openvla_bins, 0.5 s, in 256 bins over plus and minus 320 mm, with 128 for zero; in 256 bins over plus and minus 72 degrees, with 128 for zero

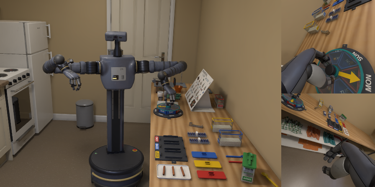R -442 -35 1802, 3 96 29, 89 10 -44, 15, tips 15 32 124, 23 62 126, 7 62 125, -10 40 66, -22 39 59. L 216 73 2041, -3 96 29, -62 -25 74, 32, tips 15 -23 124, 24 -70 125, 7 -71 125, -10 -40 66, -21 -39 60. Base. Camera 744, 3 -96 -29

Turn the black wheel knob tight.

128 128 128 128 128 128 41 128 128 128 128 128 128 128 128 128 128 128 128 128 128 128 128 128 128 130 37 100 87 128 128 128 128 128 128 128 128 128 128 128 128 128 128 128 128 128 128
